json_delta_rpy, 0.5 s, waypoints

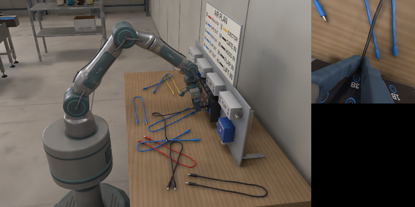R 648 114 849, 22 -3 -97, -10 99 -5, 7. Base. Camera 415 -1222 1663, 0 87 -50, 100 -1 -1

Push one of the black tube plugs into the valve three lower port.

{"arm": {"position": {"x": 17.4, "y": 1.3, "z": 2.6}, "rotation": {"roll": 0.2, "pitch": -0.9, "yaw": 0.4}, "grip": 0.00}, "base": {"forward": 0.1, "left": 0.0, "turn_left": 0.0}}
